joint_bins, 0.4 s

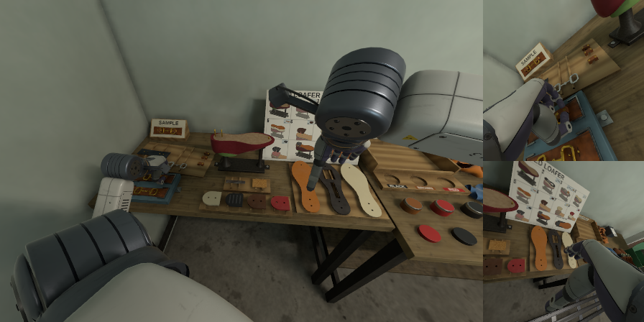R joints 110 7 -83 107 -105 100 -82, 443 83 263, 0 0 -100, 100 0 0, 96, tips 15 -12 123, 21 106 124, 4 106 125, -13 107 122, -28 104 102. L joints -21 23 58 127 35 -84 4, 304 577 29, 10 8 -99, -81 -57 -13, 2, tips 18 -34 106, 18 -57 108, 6 -46 62, -10 -43 56, -22 -42 51. Torso joints 593. Base. Head 38 42. Camera 116 52 532, 59 46 -66, 61 -79 0

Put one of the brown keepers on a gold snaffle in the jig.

128 128 128 128 128 128 128 255 128 128 128 128 128 128 128 128 128 128 128 128 128 128 128 128 127 127 127 127 130 127 12 127 133 130 127 123 129 128 128 128 128 128 128 128 128 128 128 128 128 128 128 128
